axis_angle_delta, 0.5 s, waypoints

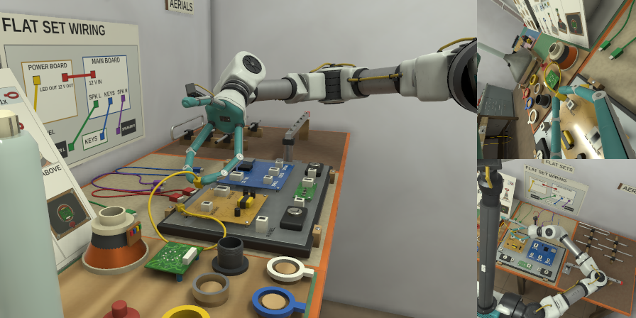R 581 124 833, -3 86 -51, 6 -51 -86, 94, tips 0 -138 177, 11 5 201, -10 4 200. Base. Camera 321 669 1042, 32 -90 -29, -94 -33 1

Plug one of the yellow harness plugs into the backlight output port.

position: -1.2 0.3 -0.4; rotation: 0.83 0.50 -0.26 5.7; gripper: 7.9; thumb: 0.0 0.0 0.0; index: -1.8 -0.2 -0.6; middle: 1.8 -0.2 -0.6
base: 0.0 0.0 0.0
